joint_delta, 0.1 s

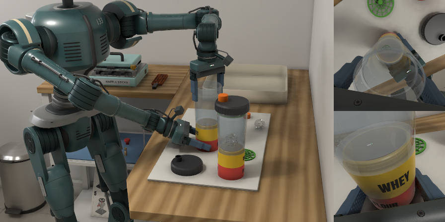R joints 72 -9 -123 76 -13 -46 -65, 477 219 30, 68 63 -38, 68 -73 0, 77. L joints 92 46 -87 97 -88 95 -139, 480 220 206, 0 1 -100, -18 -98 -1, 92. Torso joints 466. Base. Camera 1564 -962 799, -68 63 -38, 68 73 -3

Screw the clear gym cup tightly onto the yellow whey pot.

R502503500503496506501496 L500500500500500500500512 B500500500
